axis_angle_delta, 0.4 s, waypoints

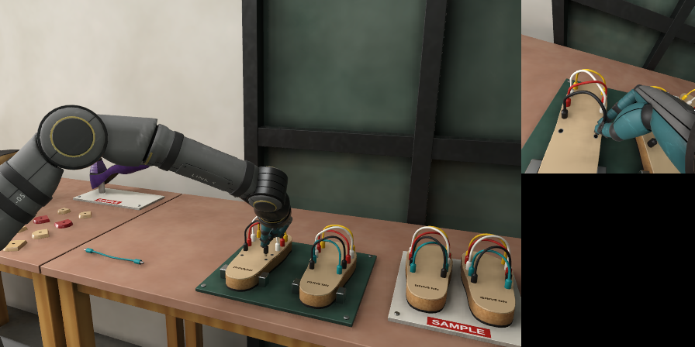R 547 -273 82, 16 43 -89, 94 -35 0, 0, tips 14 32 105, 14 43 106, 5 37 53. Base. Camera -231 -589 454, 89 38 -26, 39 -92 -1

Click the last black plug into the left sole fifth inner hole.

position: -0.2 -0.2 -0.7; thumb: 0.0 1.3 -0.5; index: 0.2 -1.3 -0.5; middle: 0.0 0.0 0.0
base: 0.0 0.0 0.0
